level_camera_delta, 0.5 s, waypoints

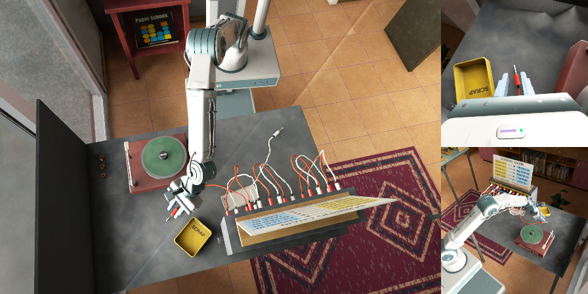R -109 973 157, -42 82 -39, -67 1 74, 26. Camera 1020, 5 93 38, 100 -5 0

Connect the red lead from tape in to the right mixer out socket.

R500533506
